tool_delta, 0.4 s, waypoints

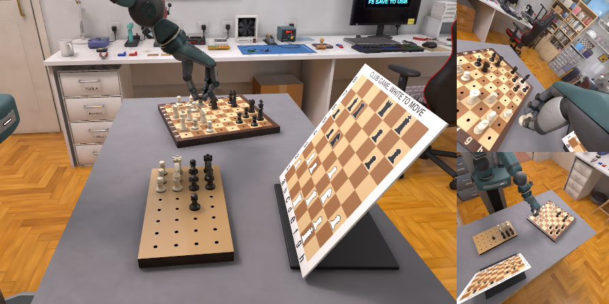R -71 288 867, 0 100 0, 94 0 33, 5, tips 15 37 125, 24 57 126, 6 57 126. Camera 1274, 0 46 89, 100 0 0

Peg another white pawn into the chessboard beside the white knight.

R607555527499500481495t501506499i499497499m500498499
